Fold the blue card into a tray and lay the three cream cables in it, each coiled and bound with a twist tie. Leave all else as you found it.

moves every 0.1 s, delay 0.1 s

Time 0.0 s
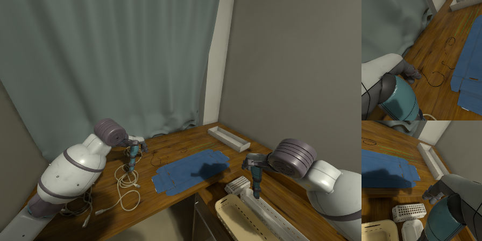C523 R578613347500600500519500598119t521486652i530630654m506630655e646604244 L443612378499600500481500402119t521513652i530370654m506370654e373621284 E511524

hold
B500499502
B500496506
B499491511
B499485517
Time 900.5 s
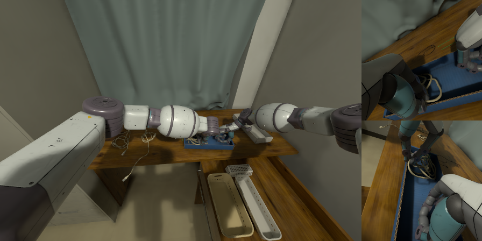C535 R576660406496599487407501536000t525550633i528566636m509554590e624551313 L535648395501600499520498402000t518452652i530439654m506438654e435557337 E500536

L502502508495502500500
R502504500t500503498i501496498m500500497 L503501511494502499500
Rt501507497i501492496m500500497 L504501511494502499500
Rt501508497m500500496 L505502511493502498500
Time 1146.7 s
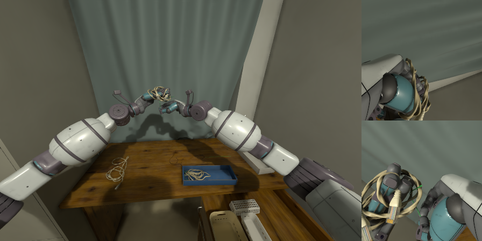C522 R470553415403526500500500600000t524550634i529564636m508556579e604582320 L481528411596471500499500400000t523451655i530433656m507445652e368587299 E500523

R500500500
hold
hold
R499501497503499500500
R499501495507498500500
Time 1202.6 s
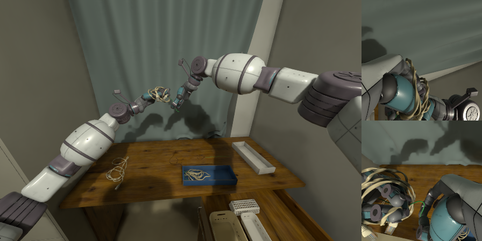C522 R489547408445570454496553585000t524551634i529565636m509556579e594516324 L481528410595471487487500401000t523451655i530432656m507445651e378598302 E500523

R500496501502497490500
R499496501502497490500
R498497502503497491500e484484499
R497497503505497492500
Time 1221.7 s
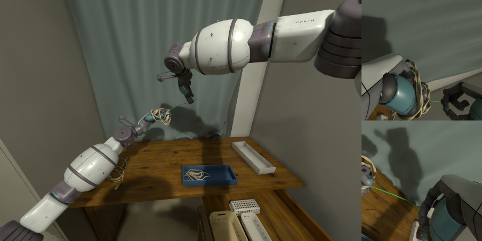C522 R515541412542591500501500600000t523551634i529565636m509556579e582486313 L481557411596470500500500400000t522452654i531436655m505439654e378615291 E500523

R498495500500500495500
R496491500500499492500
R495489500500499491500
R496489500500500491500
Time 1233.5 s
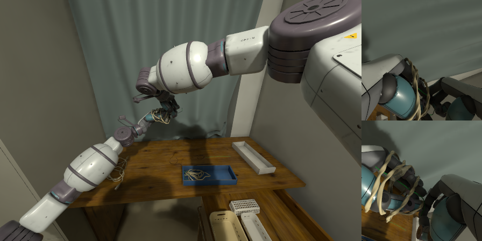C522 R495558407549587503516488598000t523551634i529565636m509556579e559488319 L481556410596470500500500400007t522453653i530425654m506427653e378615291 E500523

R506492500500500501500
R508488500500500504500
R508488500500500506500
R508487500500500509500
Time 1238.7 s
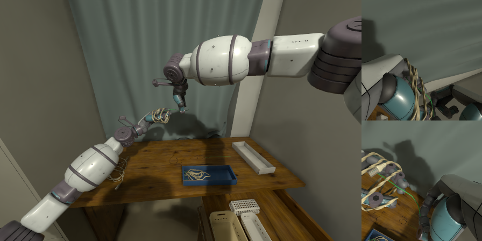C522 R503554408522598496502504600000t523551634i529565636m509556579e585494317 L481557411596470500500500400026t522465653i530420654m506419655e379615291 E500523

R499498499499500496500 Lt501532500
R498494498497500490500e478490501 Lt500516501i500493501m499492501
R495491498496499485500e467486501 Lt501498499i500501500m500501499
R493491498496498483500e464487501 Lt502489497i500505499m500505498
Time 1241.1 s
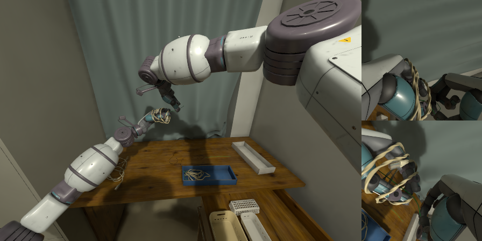C522 R498551407562578489499515599000t523551634i529565636m509556579e558489320 L480557411596470500500500400012t522458653i529425654m506426654e378615291 E500523

R498510501499499499500
R501509500500499502500e503502501
R502505499e502499500
hold
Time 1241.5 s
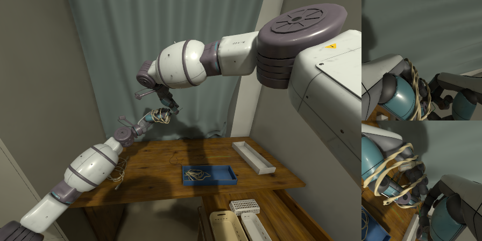C522 R497555408563577489497517599000t523551634i529565636m509556579e555491321 L480557411596470500500500400012t522458653i529425654m506426654e379615291 E500523

hold
hold
hold
hold
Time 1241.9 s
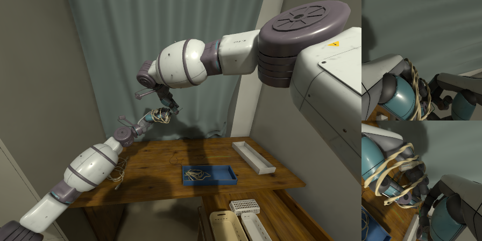C522 R497555407563577489497516599000t523551634i529565636m509556579e555491321 L480557411596470500500500400012t522458653i529425654m506426654e379615291 E500523

L502500500
R501499500
L501500500
hold
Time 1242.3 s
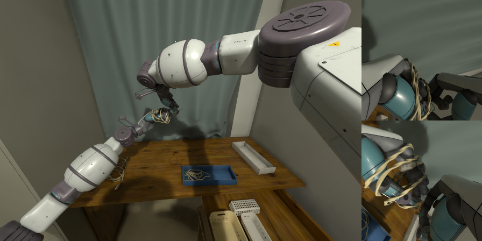C522 R497555407563577489497516599000t523551634i529565636m509556579e555491321 L481557411596470500500500400012t522458653i529425654m506426654e378615291 E500523

hold
R501501500
R505503501500500503500
R510505501500500506500
R512507501500500509500
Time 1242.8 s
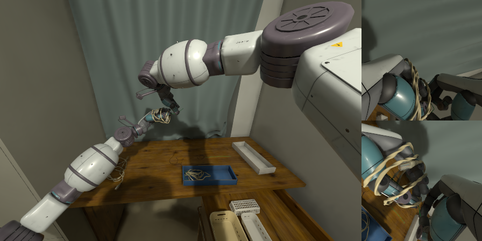C522 R498555408561579489496516599000t523551634i529565636m509556579e557491321 L481557411596470500500500400012t522458653i529425654m506426654e379615291 E500523

R511508501500500511500
R508509501501500512500
R506510501501500511500
R505510503500499510500
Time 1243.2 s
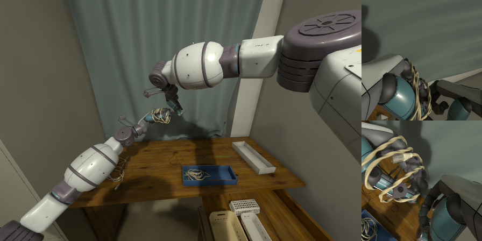C522 R501559408548587490494515599000t523551634i529565636m509556579e568493321 L481557411596471500500500400012t522458653i529425654m506426654e378615291 E500523

R505508505499498509500e519507500
R505505508499497507500
R504502510498496505500
R503503511498495503500
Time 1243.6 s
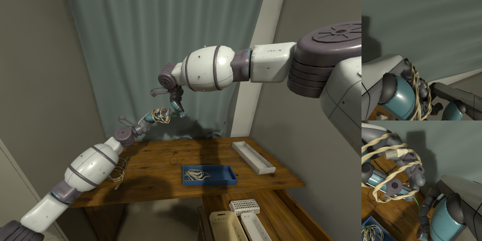C522 R502562410539592491490514598000t523551634i529565636m509556579e576496321 L481557411596470500500500400012t522458653i529425654m506426654e379615291 E500523

R502502512498495502500
R502500508
hold
R500499500500499500500
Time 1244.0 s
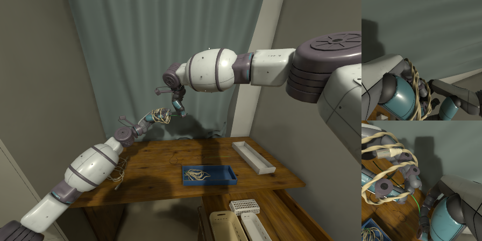C522 R504563414537593490483517597000t523551634i529565636m509556579e578500322 L481557411596470500500500400012t522458653i529425654m506426654e379615291 E500523

hold
hold
R500501500 L500500500
hold
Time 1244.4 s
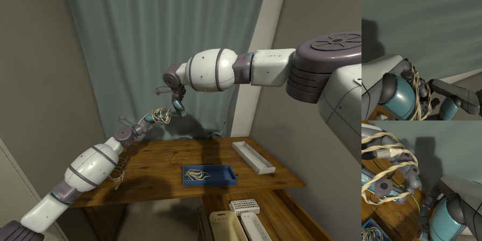C522 R504563415537593490482517597000t523551634i529565636m509556579e578500322 L481557411596470500500500400012t522458653i529425654m506426654e379615291 E500523

R499500500
L499499500
hold
hold
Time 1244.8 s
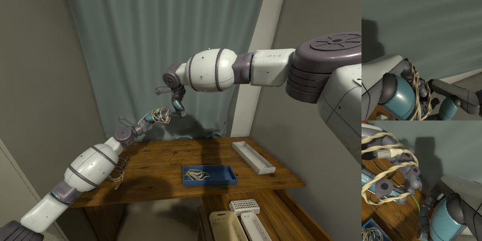C522 R503563415537593490483517597000t523551634i529565636m509556579e578500322 L481557411596470500500500400012t522458653i529425654m506426654e379615291 E500523

R500501500
hold
R500501501
R499503503500501499500
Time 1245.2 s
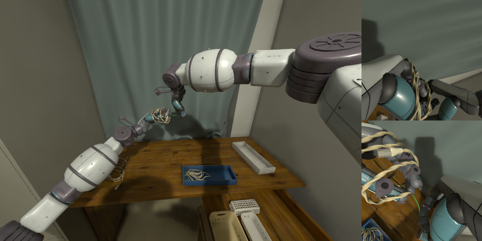C522 R503563415537593490483517597000t523551634i529565636m509556579e578500322 L481557411596470500500500400012t522458653i529425654m506426654e379615291 E500523

R498503504500502496500
R497500504501503492500
R497496502501505487500
R496494500501506484500e462489500
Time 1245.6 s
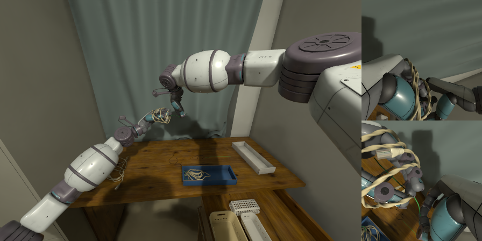C522 R503563416543590490487518598000t523551634i529565636m509556579e573500323 L481557411596470500500500400012t522458653i529425654m506426654e378615291 E500523

R496494500501507483500e458491500
R496493500501507483500e456493500
R496493500500507482500
R497494500500507482500
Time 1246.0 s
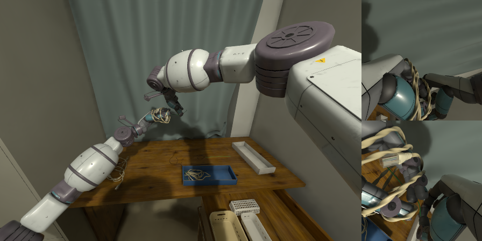C522 R503560416561577485502518598000t523551634i529565636m509556579e557496324 L481556411596470499500500400012t522458653i529425654m506426654e379615291 E500523

R497493498500504490500
R499496495501499504500
R503497494501497510500
R505498496501498507500
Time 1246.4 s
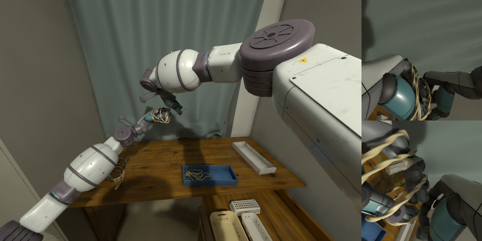C522 R502558414567572482507518598000t523551634i529565636m509556579e549496323 L481557410595470500500500400012t522458653i529425654m506426654e379615291 E500523

hold
R498501501500500501500
hold
hold
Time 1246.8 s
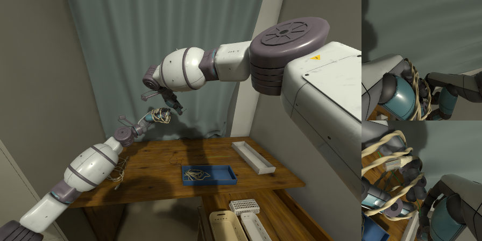C522 R502558414563576484504517598000t523551634i529565636m509556579e553495323 L481556411596470500500500400012t522458653i529425654m506426654e378615291 E500523

R501499499
R502498499
hold
R500499500
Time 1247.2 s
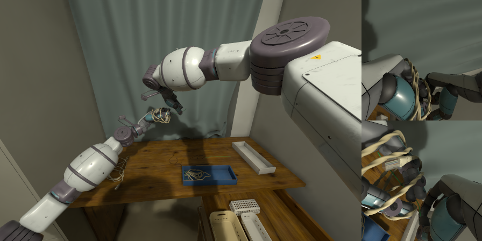C522 R502558414563576484504517598000t523551634i529565636m509556579e553495323 L481556411596470499500500400012t522458653i529425654m506426654e378615291 E500523

hold
R500500500
hold
hold
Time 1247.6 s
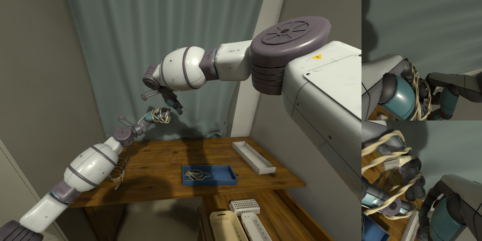C522 R502558414563576484504517598000t523551634i529565636m509556579e554495323 L481556411596470500500500400012t522458653i529425654m506426654e378615291 E500523

R501500500500500505500
R501500501500500512500
R503500502500500517500e532501498
R503501501500500519500
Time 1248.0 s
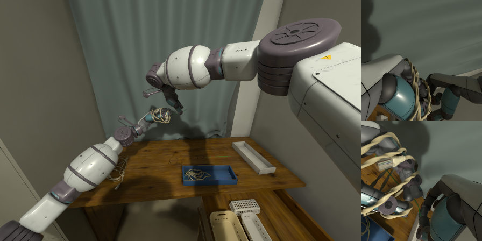C522 R502558414554582484502517598000t523551634i529565636m509556579e558495323 L481556411596470500500500400012t522458653i529425654m506426654e379615291 E500523

R502500501500500520500
R502502500500500519500
R502501501500501519500
R501500501500501519500e534508496
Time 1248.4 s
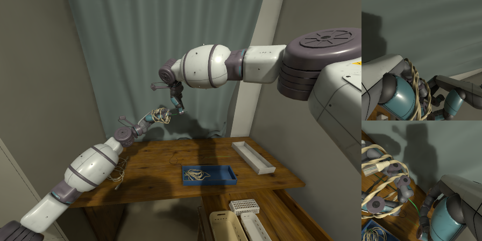C522 R502559415531594485497517599000t523551634i529565636m509556579e572498323 L481557411596470500500500400012t522458653i529425654m506426654e379615291 E500523

R501500501500501519500
R501500500500501519500
R502500500501502519500
R502501500501502519500
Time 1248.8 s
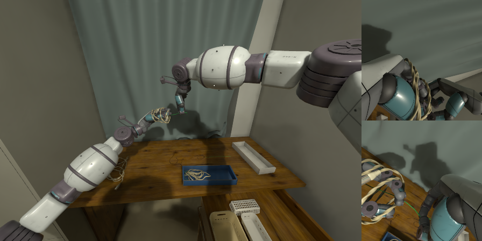C522 R501559415504599485494515599000t523551634i529565636m509556579e586502321 L481556411596470500500500400012t522458653i529425654m506426654e378615291 E500523

R501501499500500511500
R500500499499499499500
R497499498499498491500
R496499498499498489500
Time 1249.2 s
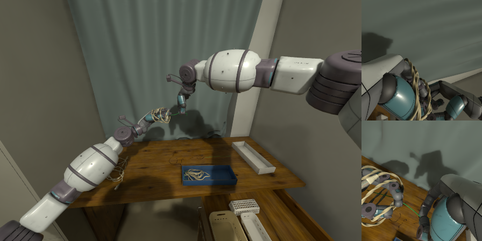C522 R501559415493599485493514599000t523551634i529565636m509556579e592507320 L480556411596471500500500400012t522458653i529425654m506426654e378615291 E500523

R497499498499498492500
Re494494499
R502501500500500499500
hold
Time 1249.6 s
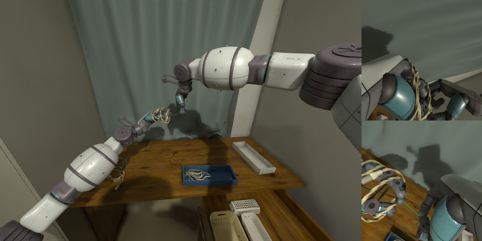C522 R501559414504599484493516598000t523551634i529565636m509556579e588504321 L481557411596470500500500400012t522458653i529425654m506426654e379615291 E500523

hold
hold
hold
R498500500 L499500500
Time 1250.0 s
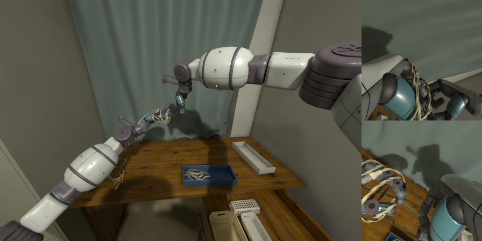C522 R501559414505599484493516598000t523551634i529565636m509556579e588504321 L481557411596470500500500400012t522458653i529425654m506426654e379615291 E500523

hold
hold
R500500499
R500500496501503500500
R500500492502506499500
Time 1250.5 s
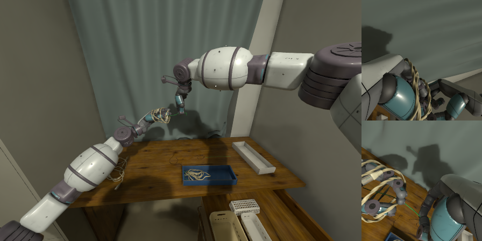C522 R500559414505599484493516598000t523551634i529565636m509556579e587504321 L480557411596470500500500400012t522458653i529425654m506426654e378615291 E500523

R500499489503507499500
R500498489503507498500
R499497491502506497500
R497497493502505495500
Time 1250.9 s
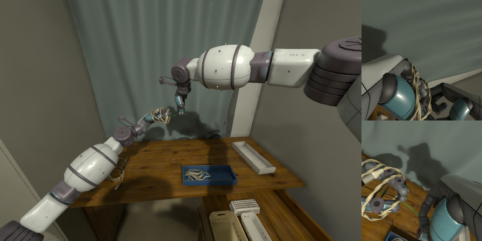C522 R500559411504599487501513599000t523551634i529565636m509556579e589501319 L480557411596470500500500400012t522458653i529425654m506426654e379615291 E500523

R496495495502503492500
R494493497502502490500e478484499 L499500500
R494491498501501488500
R493490498501501487500
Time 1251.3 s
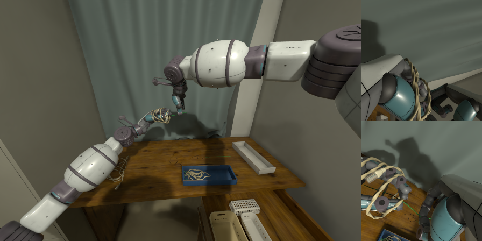C522 R500557408512599490508510599000t523551634i529565636m509556579e583496319 L480557411596470500500500400012t522458653i529425654m506426654e378615291 E500523

R493492499501501487500
R494493500501501488500
R496494500501500492500
hold
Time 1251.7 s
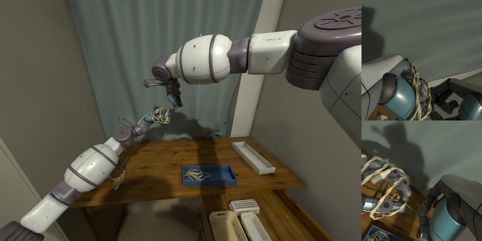C522 R497553408531595491512506599000t523551634i529565636m509556579e572491319 L480557411596470500500500400012t522458653i529425654m506426654e379615291 E500523

hold
R502500500
hold
hold
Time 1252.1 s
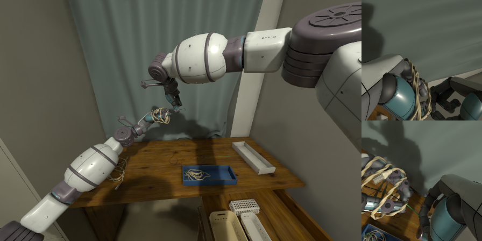C522 R497552408534594491511505599000t523551634i529565636m509556579e570491319 L480557411596470500500500400012t522458653i529425654m506426654e379615291 E500523

hold
R501501500 L500500500
L501500500
hold
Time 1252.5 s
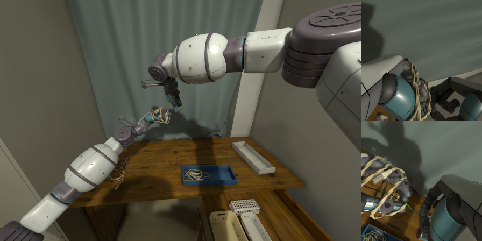C522 R497553408534594491511505599000t523551634i529565636m509556579e570491319 L480557411596470500500500400012t522458653i529425654m506426654e379615291 E500523

hold
hold
hold
R497496500500500496500
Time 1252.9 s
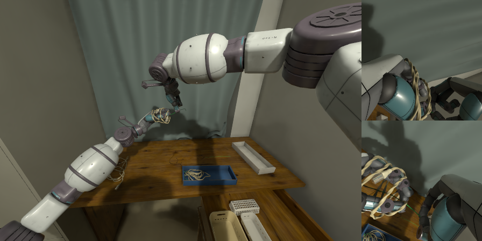C522 R498553408534594491511505599000t523551634i529565636m509556579e570491319 L481557411596470500500500400012t522458653i529425654m506426654e379615291 E500523

R495492501500500492500
R492490501500500490500e473491498
R492491501500500490500
R492491500500500490500
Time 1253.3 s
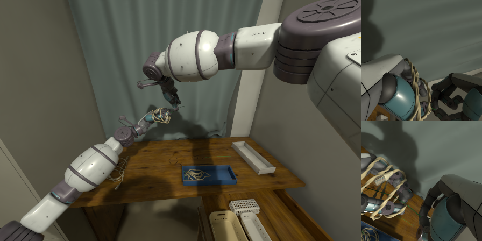C522 R496549408543590491512504599000t523551634i529565636m509556579e564488319 L481557411596470499500500400012t522458653i529425654m506426654e379615291 E500523

R493490500500500490500
R494491501500500491500
R494493501500500491500
R495495501
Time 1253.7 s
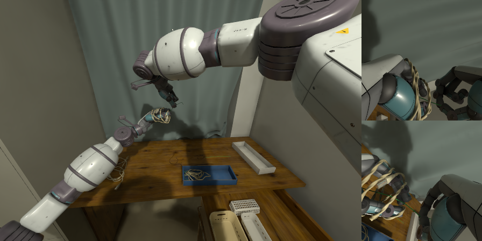C522 R494545408555583490513503599000t523551634i529565636m509556579e553487318 L481557411596470499500500400012t522458653i529425654m506426654e378615291 E500523

hold
R501500500
hold
hold
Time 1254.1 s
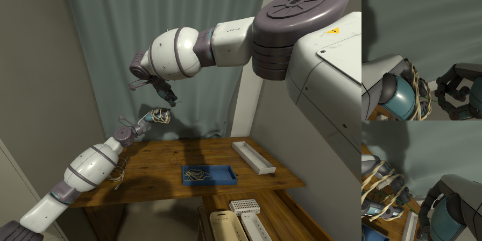C522 R493544408558581491513503599000t523551634i529565636m509556579e550487318 L481557411596470500500500400012t522458653i529425654m506426654e379615291 E500523

hold
hold
hold
hold
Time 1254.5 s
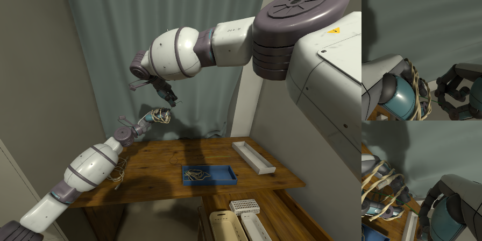C522 R493544408558581491513503599000t523551634i529565636m509556579e550486318 L481557411596470500500500400012t522458653i529425654m506426654e379615291 E500523

hold
Lt500499500i501501500m500501500
R500499499 Lt501491497i500506498m500503499
Lt502481494i500513496m500506498
Lt503475491i500517494m500508497
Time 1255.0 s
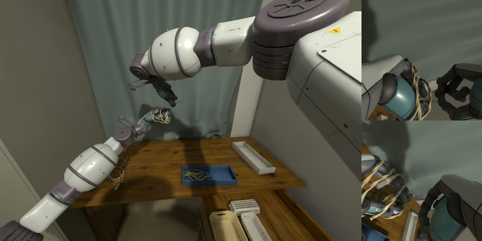C522 R493544408558581491513503599000t523551634i529565636m509556579e550486318 L481557411596470500500500400004t522453651i530428653m506429653e378615291 E500523

hold
Lt502479491i500515494m500505498
Lt501479491i499517494
Lm501504499
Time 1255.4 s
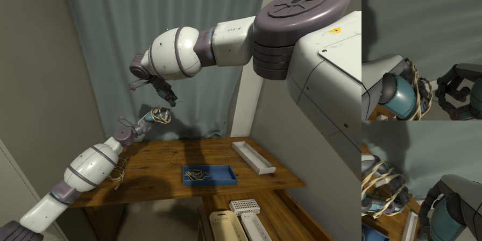C522 R493544408558581491513503599000t523551634i529565636m509556579e550486318 L481557411596470500500500400000t524449651i531428654m506435651e378615291 E500523

Lt501479491
Lt501478491i499518493
Lt501477491m500504499
hold
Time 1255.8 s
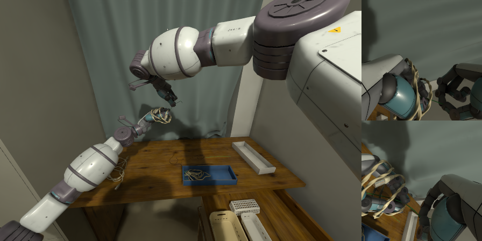C522 R493544408558581491513503599000t523551634i529565636m509556579e550486318 L480557411596470500500500400000t524450651i530429654m507436651e378615291 E500523

Lt501477490i499519492
Lt501477490m500504498
hold
hold
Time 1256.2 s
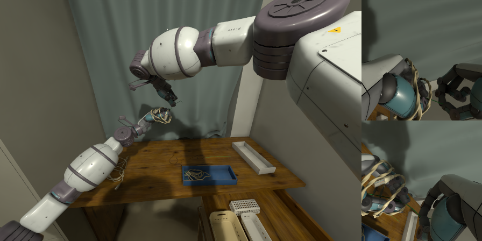C522 R493544408558581491513503599000t523551634i529565636m509556579e550486318 L480557411596470500500500400000t524449652i530428654m506437652e378615291 E500523

hold
R501499500500500498500t502506497i500494497
R502497499500500496500t502505497i500495497
R502496498500500495500t501504498i499496498
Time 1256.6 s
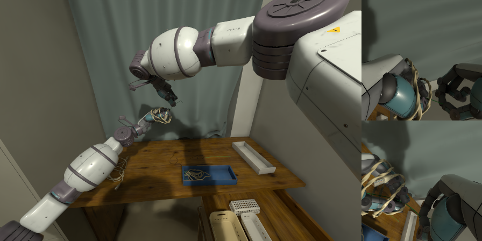C522 R493544408558581491513502599000t523551634i529565636m509556579e550486318 L480557411596470500500500400000t524449652i530428654m506437652e378615291 E500523

R503495498500500495500m500499502
R503495499500500495500t502503498i500497498m500499503
R503495499500500495500m500499504
Rm500500504
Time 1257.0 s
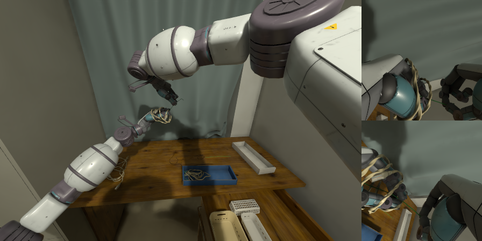C522 R495542407564576490513502599000t523550634i528565636m509555581e548485317 L481556411596470499500500400000t524449652i531428654m506437652e379615291 E500523

Ri500498499
Rt501503499m500500503
hold
Rm500500502
Rm500500502
hold
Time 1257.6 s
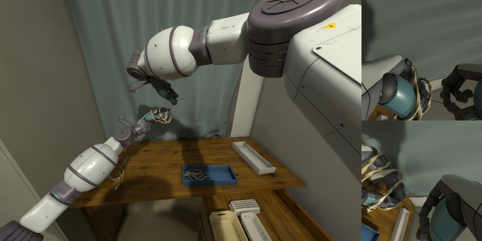C522 R495541407566575490513501599000t523550634i528565636m509555585e547485317 L481557411596470500500500400000t524449652i531428654m506437652e378615291 E500523

hold
R501502501500500504500t502507496i501493496e506498499
R502505502500500510500t503513493i503488493m500500499
R503507503500500513500t504518489i504483489m500500496
R503510503500500514500t504518490
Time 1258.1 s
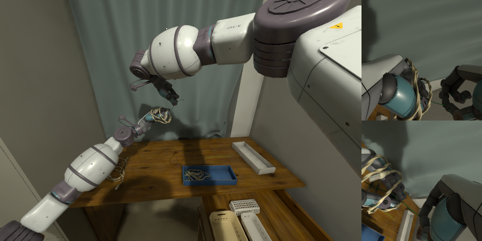C522 R495543408559580491513502599000t523551633i528564635m509555586e550485317 L480557411596470500500500400000t524449652i531428654m506437652e379615291 E500523

R502507502500500511500m500500496
Rm500500496
hold
Rm500501497
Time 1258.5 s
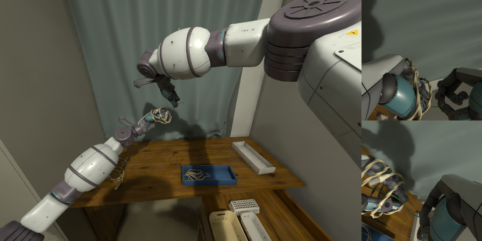C522 R495546409549587491512504599000t522551633i528564635m509555581e557487318 L480557411596471500500500400000t524449652i531428654m506437652e378615291 E500523

hold
hold
R502500501
R502500501 L502500500
